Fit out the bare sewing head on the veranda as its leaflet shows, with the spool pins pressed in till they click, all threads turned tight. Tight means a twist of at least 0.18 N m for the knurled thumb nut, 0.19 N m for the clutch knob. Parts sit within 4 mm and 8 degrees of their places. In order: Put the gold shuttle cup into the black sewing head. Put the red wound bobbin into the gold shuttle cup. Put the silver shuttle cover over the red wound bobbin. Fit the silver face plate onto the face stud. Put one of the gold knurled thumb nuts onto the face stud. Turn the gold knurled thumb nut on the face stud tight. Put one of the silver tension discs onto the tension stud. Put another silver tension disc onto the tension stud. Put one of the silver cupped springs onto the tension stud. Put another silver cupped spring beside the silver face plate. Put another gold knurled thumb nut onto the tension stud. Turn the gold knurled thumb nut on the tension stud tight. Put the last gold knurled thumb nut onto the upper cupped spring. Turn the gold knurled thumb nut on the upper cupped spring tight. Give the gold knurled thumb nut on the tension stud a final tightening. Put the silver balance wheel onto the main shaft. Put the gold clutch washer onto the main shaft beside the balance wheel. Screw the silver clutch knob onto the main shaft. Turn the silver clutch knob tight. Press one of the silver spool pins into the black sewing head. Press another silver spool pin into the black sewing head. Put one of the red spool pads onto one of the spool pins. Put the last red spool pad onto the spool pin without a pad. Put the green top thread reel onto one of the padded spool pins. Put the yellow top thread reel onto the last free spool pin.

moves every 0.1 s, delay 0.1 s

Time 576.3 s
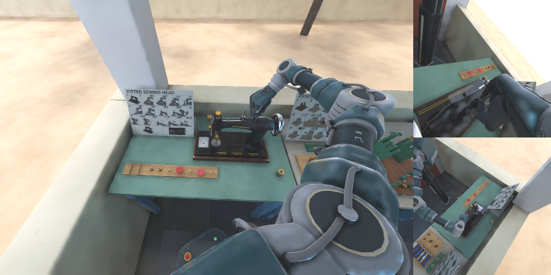C554 R562626371495600496412494453000t518535606i519554607m506545563r490543556l478542551e593561309 E473553

R500497497t500497501i499503500
R500491497t500493501i499510500m500499504r500500503l500498502
R499482498t500495501i499509500m500500506r500499504l500499502
R498472498t499498500m500500506r500498507l501498505
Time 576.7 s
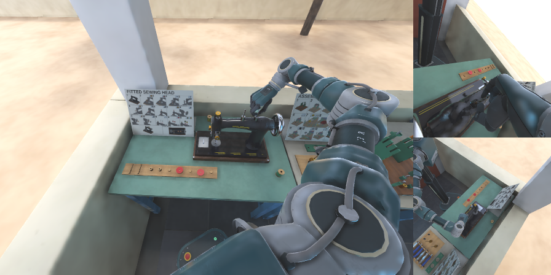C554 R562623371495600497412494453009t518529607i518562607m506544567r490542558l478541553e594560308 E473553

R497466497m500500506l500500504e502489500
R493472494m500499505r499500504l500499502e503489499
R487483490r500500502l500500502
R477498485m500499502r500500502
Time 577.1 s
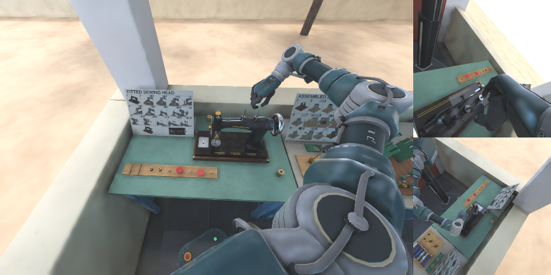C554 R560612370495600497412494453010t517529607i518564607m506544573r490541564l478540556e596557307 E473553

R469509480l500500502
R463520476r500500502
R460525475l500500501
R459526478
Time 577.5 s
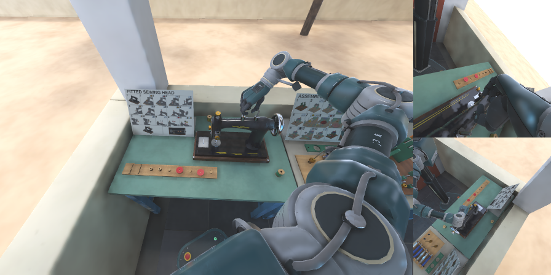C554 R547617362495600497412494453009t517529607i518564607m506543574r490541566l478540558e599557304 E473553

R459525482
R460522488l501499501
R460518491
R458516489e485504514
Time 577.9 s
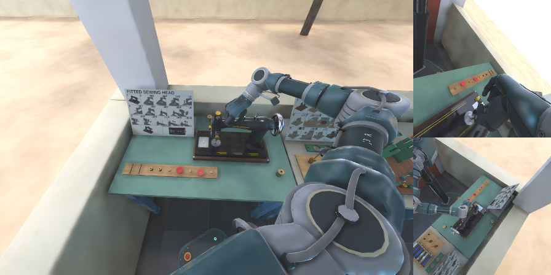C554 R530627356495600496412494453009t517529607i518564607m506543574r490541566l479539559e597560306 E473553

R457516485e485505513
R464513486
R475510489
R487504494
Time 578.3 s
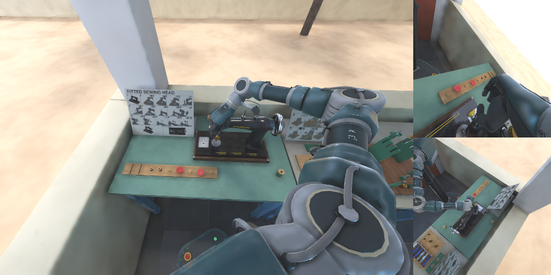C554 R515634351495600497412494453009t517529607i518564607m506543574r490541567l479539560e592562311 E473553

hold
hold
R500499498
Ri500501501
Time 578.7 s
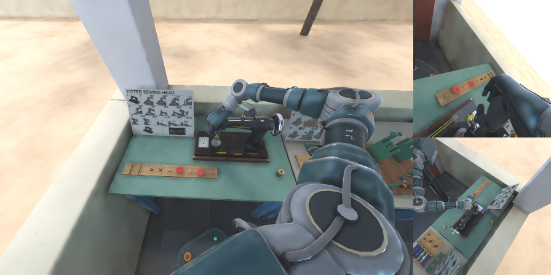C554 R513635350494600497412493453009t517529607i518564607m506543574r490541567l479539560e590563311 E473553

Rt501497504i499503505m499500504
Rt501487514i500517516m499502521
Rt500474518i502531517m498523542
Rt500465512i505532510m500555545
Rt498472503i506522501m501553528
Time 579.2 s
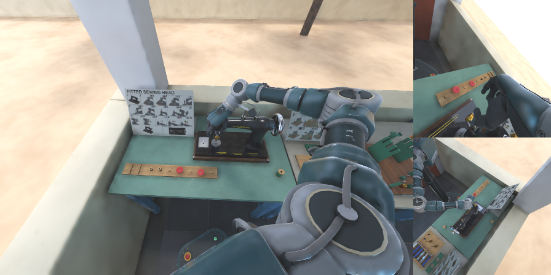C554 R513635350494600497412493453033t518516620i517583624m505546598r490541567l479539560e590563311 E473553

Rt497485498i504510498m502536509
Rt498494499i502504499m501518500
Rt499498499
Rm500505499
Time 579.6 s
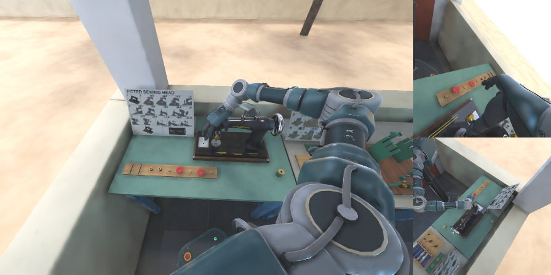C554 R513635350494600497412493453096t515489623i523604625m506604626r490541567l479539560e590563311 E473553

hold
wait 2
R492506495t500504501i500499500m500499500
R483514491500501500500t500512502i500493501m500493500
R472522485500505499500t499517501i500488501m500488500
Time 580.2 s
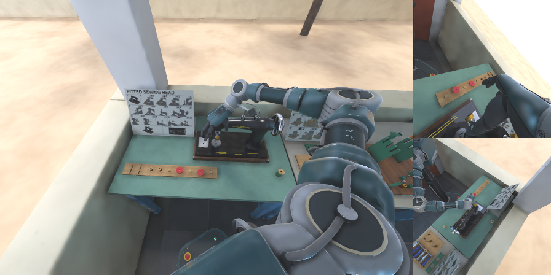C554 R512635350494600497412493453096t516489623i523605625m506606625r490541567l479539560e590564312 E473553

R466525480500510499500t499514501i500486501m500488500
R461525477501515498500t500511500i500489500m500488500e490506506
R460523476502519498500i500489500m500488500e489503507
R458523478502518498500t500507500i500491500m500488500e483505510
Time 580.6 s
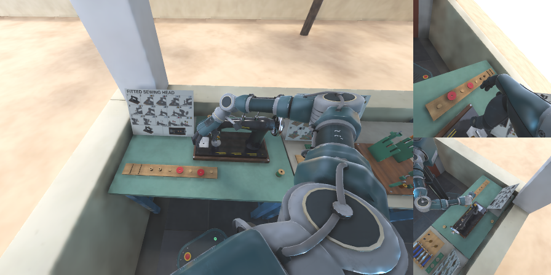C554 R499646343496600497406495465070t515506625i523589626m506592625r490541567l479539560e586567314 E473553

R458526481501515499500t500505500i501500500m500499500r500500499e474509514
R458529484501513499500t501517498i500496499m500496499r500500497l500501498
R459531486501512499500t500501500i500498500m500498500r500499500l500501500
R461533486501510499500t500508499i499492499m500491499r500500499l500500499
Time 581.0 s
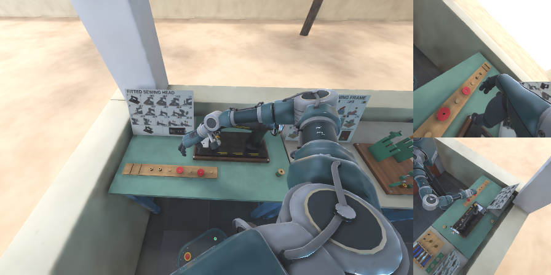C554 R480658335499600500401499489048t516519624i524582625m506583625r490541565l479539559e572571321 E473553

R464536487501509499500t499493500i500499500m500499500r500500501l500499501
R471540489501508499500t500495500
R478542492501506499500l500500501
R487536495501504500500
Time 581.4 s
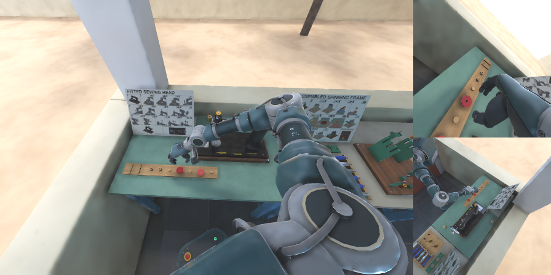C554 R468672330500600500400500500048t515516624i523579625m506579625r490540566l479539559e560578324 E473553

R494527498
R499514499
hold
R500500499500500500500
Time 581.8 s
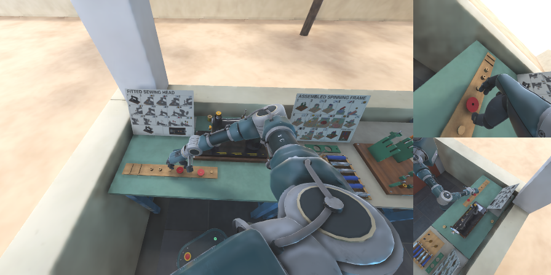C554 R464683329500600500400500503052t515513624i523580625m506580625r490540566l479539560e554586322 E473553

hold
hold
R500508499
R500516498e491505499
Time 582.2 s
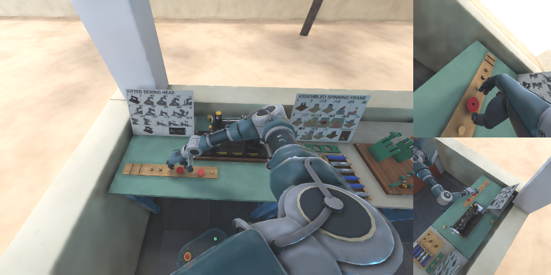C554 R464684330500600500400500503052t515513624i523580625m506580625r490540566l479539560e554587322 E473553

R500521497
R499518498
R500512498
hold
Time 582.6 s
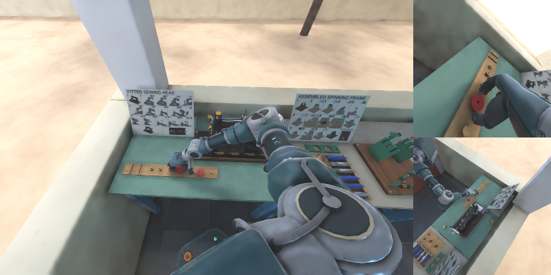C554 R464692329500600500400500503052t515513624i523580625m506580625r490540566l479539560e550590321 E473553

hold
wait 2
Rt500504500i500497500m500498500
Rt500506500i500495500m500492500
Rm500490500
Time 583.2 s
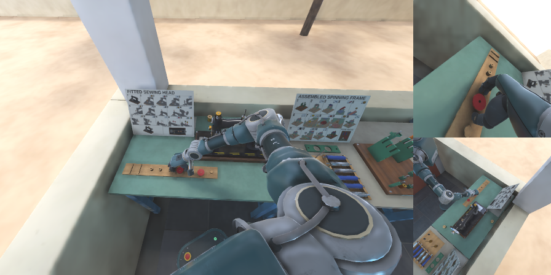C554 R464692330500600500400500503049t515515624i523578625m506579625r490540566l479539560e550590321 E473553

Rt500504500i500495500m500496500
Rt500504500i500496500m500497500
Ri500496500
Rt500499500i500501500m500500501
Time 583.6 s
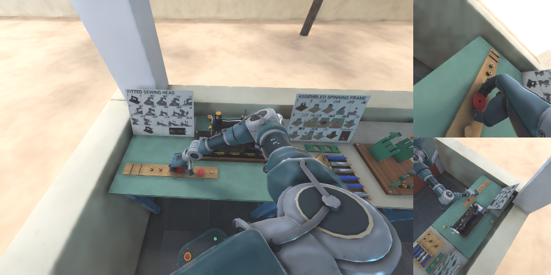C554 R464692330500600500400500503036t515521624i523572625m506572625r490540566l479539560e550590321 E473553

Rt500504500i500498500m500498500r500500499l500500499
R500499498t500508499i500496499m500497499r500500497l501500497
Rt500509499m500496499
Ri500495499m500495499r500500497l501501497
Rr500500497l501500497
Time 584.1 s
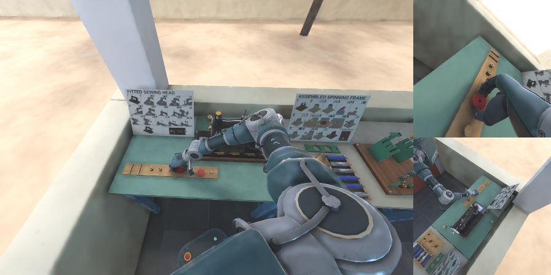C554 R464692330500600500400500503033t515523624i524571625m506570625r490540563l479539557e550590321 E473553

R499497498t501508498i499495499l500500498
R500487499r500500497l500500498
R503475500500502500500t501505499i499497500m500498500l500501498
R510462502500505500500t500505499r500501498
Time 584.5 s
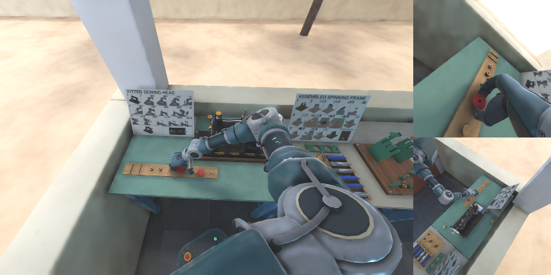C554 R464689330500600500400500503032t515523624i524571625m506569625r490540560l479540554e551589321 E473553

R519455504500509500500m500498499l500501499
R525452508500512500500i500496499m500497499r499502499
R530454511500514500500t500506499
R533456513500516499500
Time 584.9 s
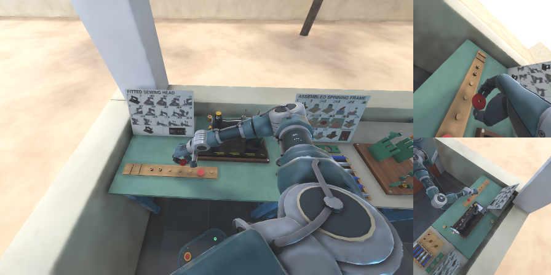C554 R473671333500600500402500517033t515522624i524571625m506570625r490542558l479541553e566582320 E473553

R535458513500517499500t500508499i499496500m500497499
R536460513500518500500r500500499l500500499
R537462514500518500500i499495499l500501499
R538462515500518500500t500506499i500496499
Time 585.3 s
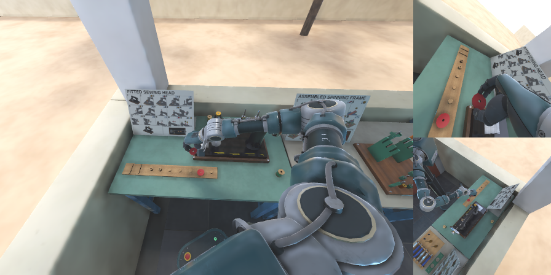C554 R487653340500600500409500542032t515523624i523571626m506570625r490542558l478541552e583574315 E473553

R538462515500519500500t500505499i500497499m500498499
R538462516500520499500t500503500m500499500r500500501l501499502
R538462517500520499500i500498500r500499503
R538463517500520500500l501499503
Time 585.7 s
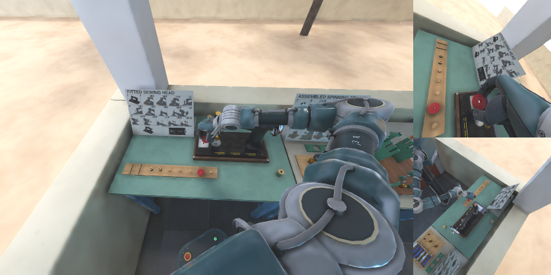C554 R505636348500600500427500568033t515522625i524571625m506570625r490542559l479541553e598563304 E473553

R538463517500521500500
R537463518499521500500t501503499r500500502
R537463519500522499500t501502499l500499501
R538463520500522499500i499499500m500499500r500500502l500499502
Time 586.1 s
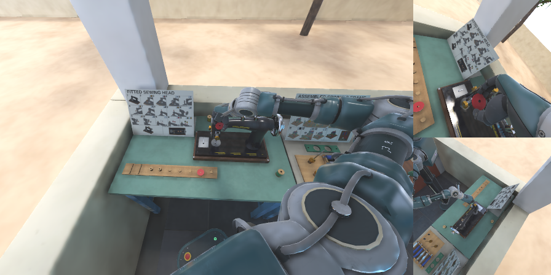C554 R519622355500600500447500585034t515522625i524571626m506570625r490541561l479540555e605558298 E473553

R538463520500523500500t500502500
R538465521500524500500t500505499i499497499
R538468521500524499500t500506499m500498499r500500499l500500499
R535475519500522499500l500501498
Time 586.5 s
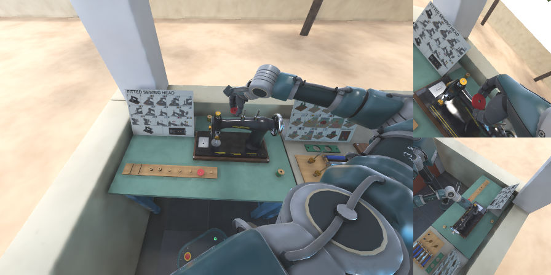C554 R535608365500600500479500598033t516522624i523571626m506570626r490541563l479539557e609554292 E473553

R530483516500519500500t500506499i500496499m500497499r500500498
R520496510500513500500t500508499i500495499m500497499r500501498l501501498
R510505505500507499500t500509499m500496499r500500497l501501498
R503506501r500501497l500501498
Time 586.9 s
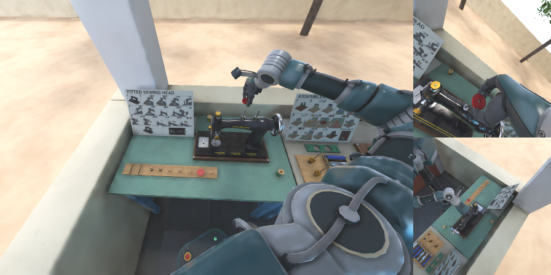C554 R546603371500600499502501600032t515522624i524570625m506569625r490542560l479541554e609553291 E473553

Rm500497499l500500498
R500500498t500506499i499496500m500498500l500500499
Rt500504499i499497500m500499500
R500501498t500503500r500499502l500499502
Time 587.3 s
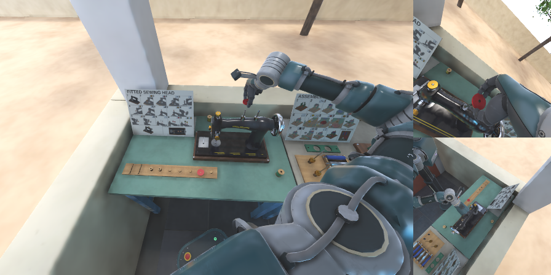C554 R547604371501600499503501600032t515523624i524571626m506569625r490542558l478541552e609554291 E473553

R499507498500500501500t500502499i500498499r500499503l501499503
R500515499t500502500m500499500r500499504l501499503
R500520499501500501500l501500503
R501520498501500501500t501504500r500500502l500500502
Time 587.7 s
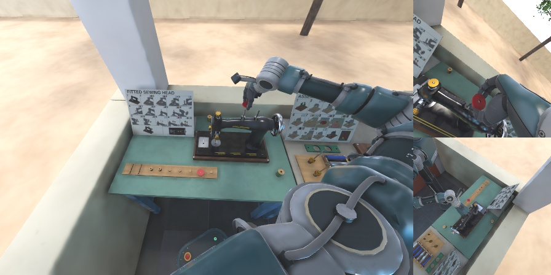C554 R547608372500600499503501600034t515521625i524571625m506570626r490541561l479540555e609554291 E473553

R500516498t501505499l500500501
R500509499500501501500t501504499
R499505499t500503499
R499504498
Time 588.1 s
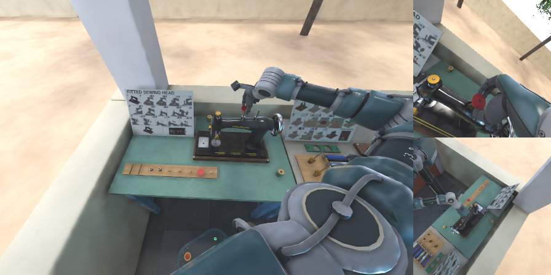C554 R548615372498600499504501600033t516522624i524571625m506570626r490541563l479540557e609554291 E473553

Rt500505499i499497500m500498499
Rt500507499i499496500m500497499r500500499l500500499
Rt500508499r500500497l500500498
Rt500507499
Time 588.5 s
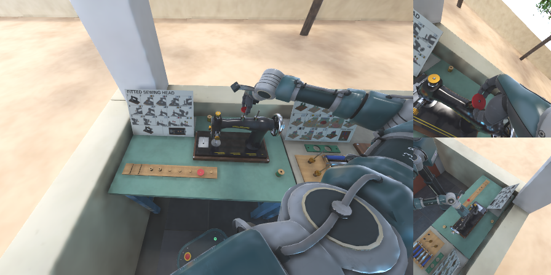C554 R547615371498600499504501600033t515522624i523571626m506569625r490541562l479540556e609555291 E473553

R500501499t500504499m500498499r500501498l500501498
R500506498i500497499m500499499
R499512498t500502500r500500501l501500501
R499516498i500498499r500499502
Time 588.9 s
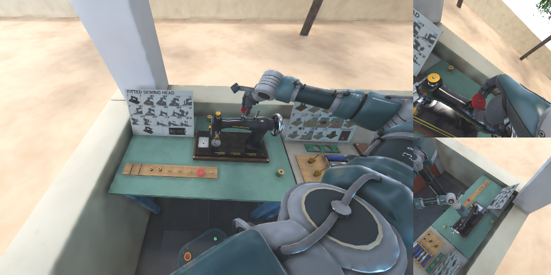C554 R548617371498600499504501600033t515522624i524571626m506569625r490542560l478541554e609555291 E473553

R499517498t500506499i500496499m500498499
R499516498t501509499m500497500r500500499l500500499
R499514498r500501498
R499508499r500501497l500500498
